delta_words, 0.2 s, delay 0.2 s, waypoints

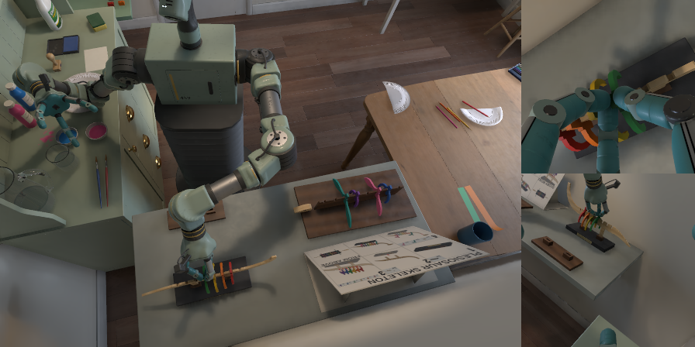R -539 757 511, 69 7 -72, -72 18 -67, 142, tips 0 -82 147, 71 41 147, -71 41 147. L -117 882 97, 14 79 -60, -97 0 -22, 1, tips 0 14 146, 6 -3 145, -5 -3 145. Base. Camera 1017, 4 90 43, 100 -5 0

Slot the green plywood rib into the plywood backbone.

R right 0 tipaway 0 L down 5 ccw 1 close 1t500486493i484510488m516509489 B500499500
